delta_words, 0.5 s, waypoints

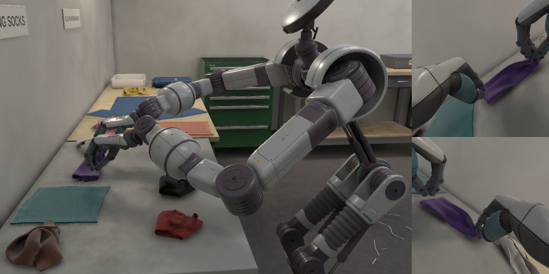R -422 533 1528, -43 89 -13, -85 -45 -26, 0, tips 23 53 151, 30 70 155, 6 67 153. L -399 534 1331, -45 89 2, 89 45 -4, 0, tips 21 -51 153, 30 -66 155, 6 -65 154. Base. Camera 1394, 0 30 95, 100 -1 0

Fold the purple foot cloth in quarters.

R right 2 down 3 tipleft 1t501518492i499483493m501495497 L right 3 down 1 away 1 tipleft 1t500499499i500502500m500501501 B500500500
